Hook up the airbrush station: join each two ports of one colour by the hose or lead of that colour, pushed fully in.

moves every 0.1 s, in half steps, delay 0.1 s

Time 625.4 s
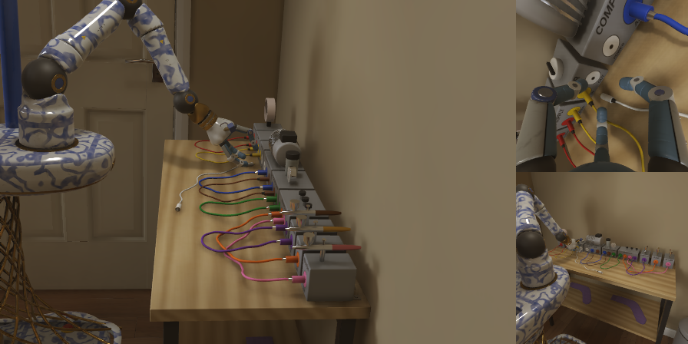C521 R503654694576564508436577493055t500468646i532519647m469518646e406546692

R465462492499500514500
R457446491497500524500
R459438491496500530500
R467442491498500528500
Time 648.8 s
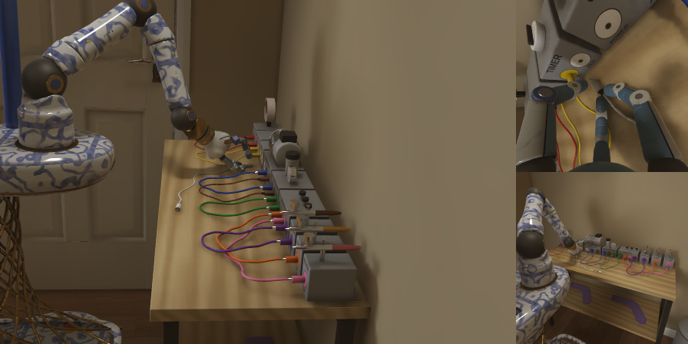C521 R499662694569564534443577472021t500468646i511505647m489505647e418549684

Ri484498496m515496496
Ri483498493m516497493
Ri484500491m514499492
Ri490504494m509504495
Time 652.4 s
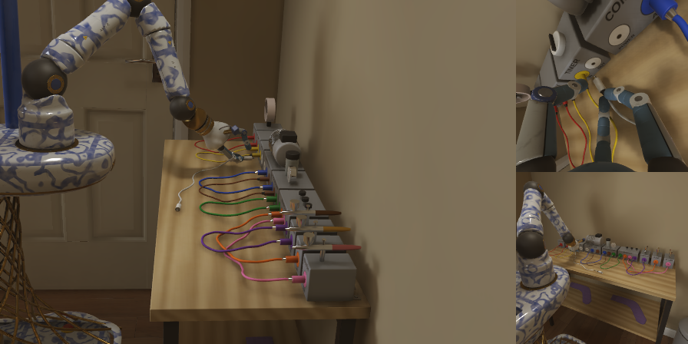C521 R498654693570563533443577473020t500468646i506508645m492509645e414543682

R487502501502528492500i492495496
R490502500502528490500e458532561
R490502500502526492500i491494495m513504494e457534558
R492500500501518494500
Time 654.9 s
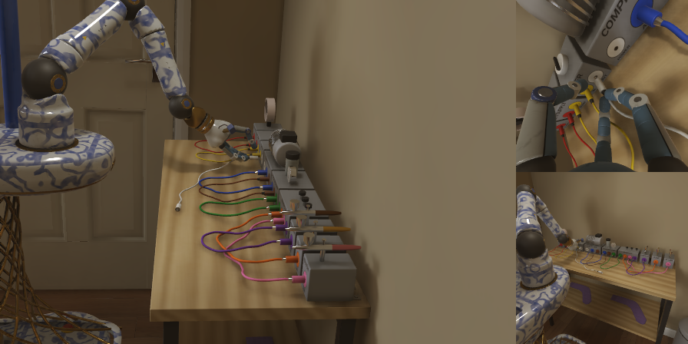C521 R503653693579559517442581487022t500468646i506510646m492510646e409546690

R499502496
hold
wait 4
R501504496
R504506499
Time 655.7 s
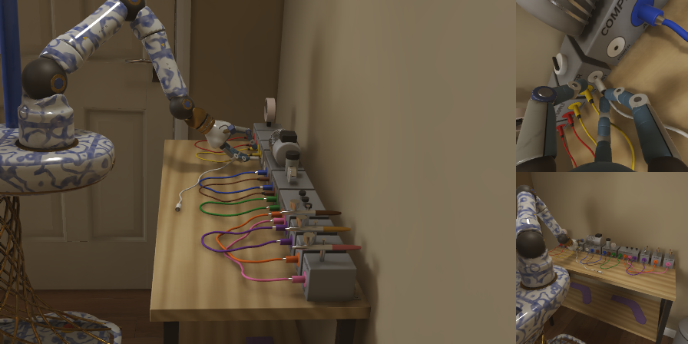C521 R503653693579559517442581487022t500468646i506510646m492510646e409547691

R506508501
R504506501
R504502499
R507498497
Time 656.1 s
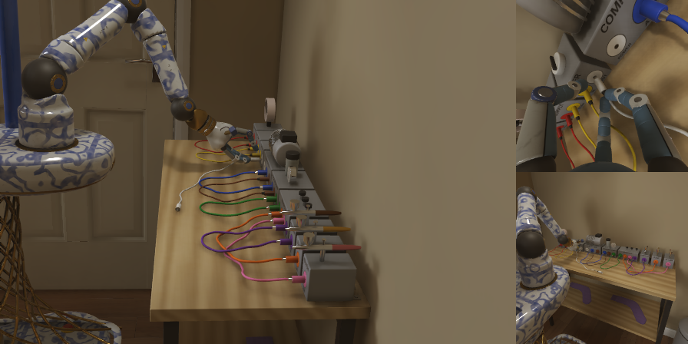C521 R504655694579559517442581487023t500468646i506511646m492511646e410548691

R507496495500500502500
R507496495
R507498495502502502500
hold
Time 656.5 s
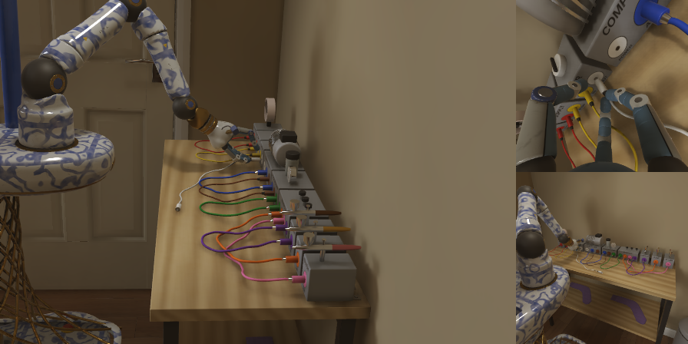C521 R505654694578560517441580487024t500468646i505512646m492512646e410547690

R505498497500500498500m513501494
Ri491491495
R505500497
hold
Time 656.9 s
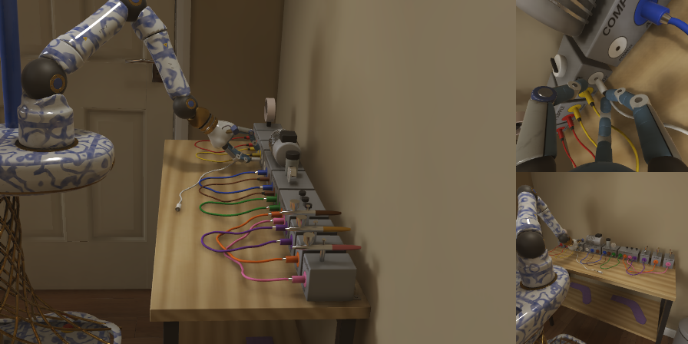C521 R505654694578561517441580488024t500468646i505512646m492512646e410547690

R505498497
R505494497
hold
R507498497
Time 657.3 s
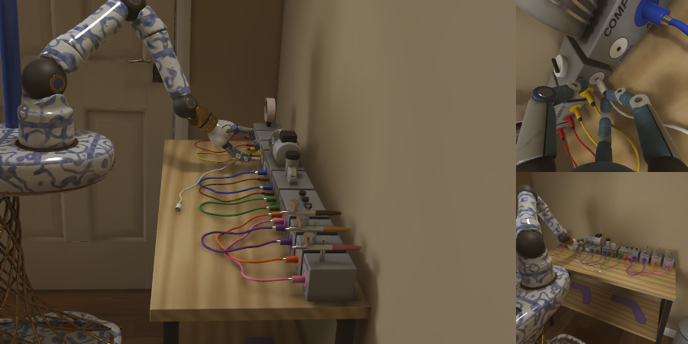C521 R505653694578561517441580488024t500468646i505512646m492512646e410547690

hold
hold
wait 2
R507500497
R509500496
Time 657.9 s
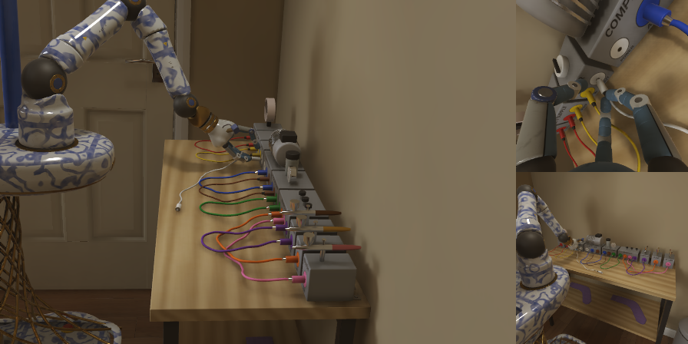C521 R505653694578561517441580488024t500468646i506512646m492512646e410546690

R511502496
hold
hold
hold
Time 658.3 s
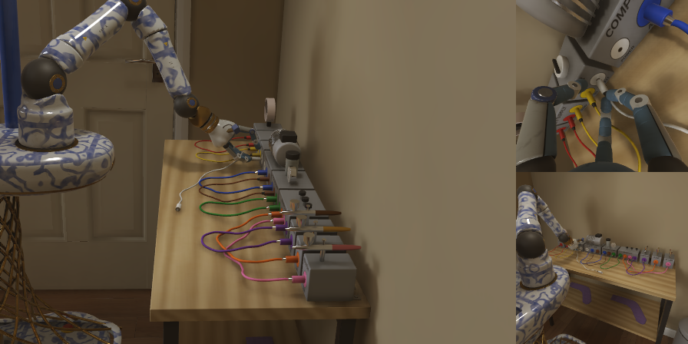C521 R505653694578561517441579488025t500468646i505513646m492513646e410547689

hold
R511502496
R513502497
R515502497
hold
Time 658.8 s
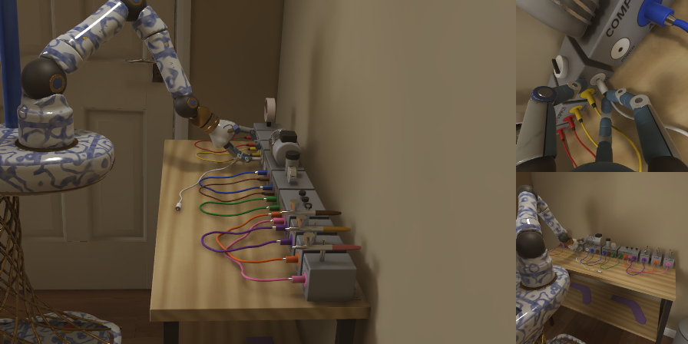C521 R506654695578561517440579488027t500468646i505514646m492514646e410547689

hold
R511498494500500498500
hold
R511500496
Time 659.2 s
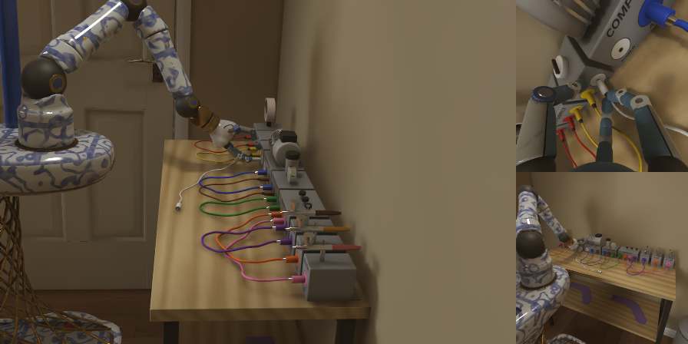C521 R506654694577561517440579487027t500468646i505515646m492515646e411547689

hold
hold
R505500495
R499500494
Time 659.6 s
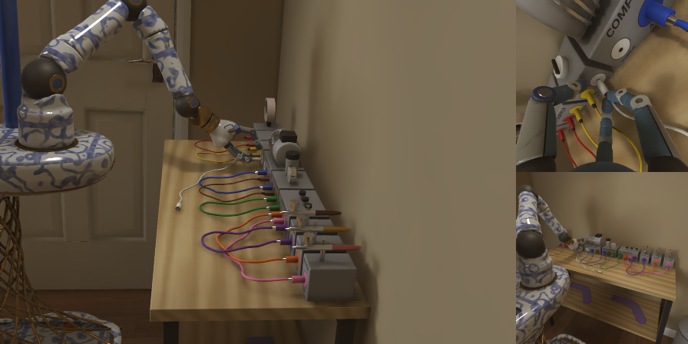C521 R506654694577561517440579487027t500468646i505515646m492515646e411547689

R499500494
hold
Ri491491495
hold
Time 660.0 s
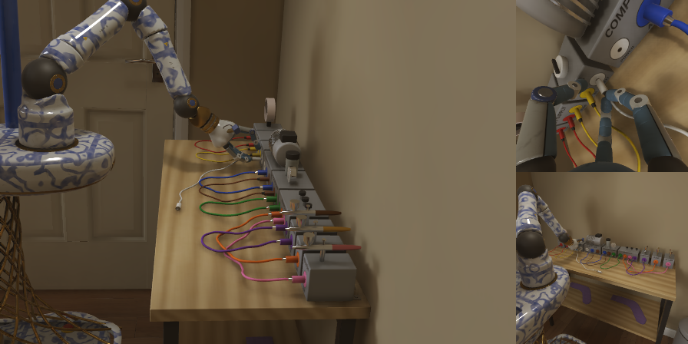C521 R505654694578561517441579487025t500468646i505513646m492513646e410547689

Ri502501500m499494499
Ri504502500m494491501
Ri505503500m494491501
R501502496i502502500m495491500
Ri502497500m500499500
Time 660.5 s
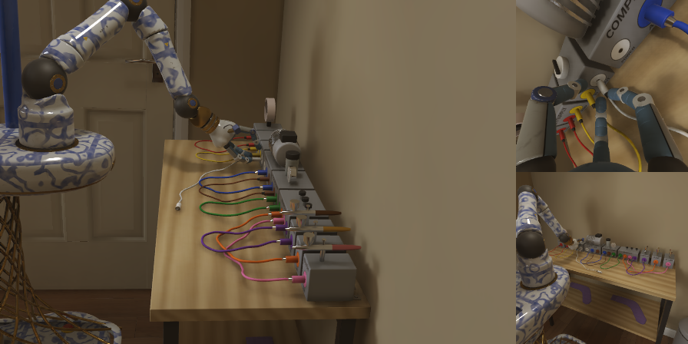C521 R506654694578561517441580488027t500468646i509514646m486504647e410547689

Ri501494500m502503500
Ri501494500m503504500
Ri501496500
hold
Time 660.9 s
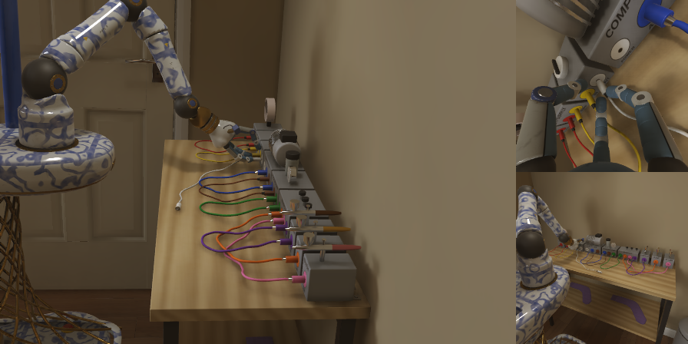C521 R506654694578560517441580488024t500468646i511508646m488506647e410547690

hold
R497506497503504488500t500505500i507502500m494504499
R495512497505508477500t500511500e475568566
R492516498505510468500t500502500i501500499m499501499e469588575
R493516494505512466500t500508496i486492492m514492492
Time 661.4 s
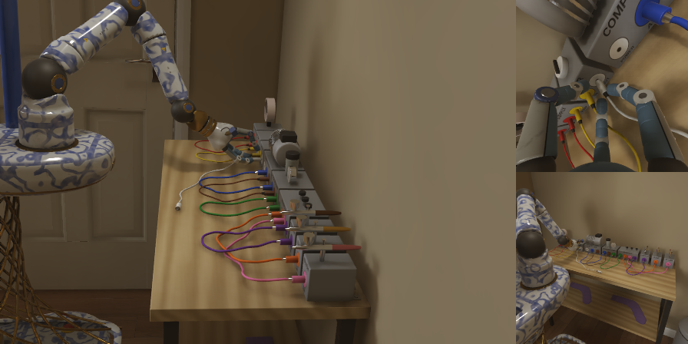C521 R505655695583554516447584491026t500473646i516509646m484509646e408552695

R493514494503510468500t500504500i501501501m499501501
R495510497502508472500t500508498i494497497m506497497
R497506495502506482500t500506499i495498498m504498498
Rt500500501i506504502m493504502
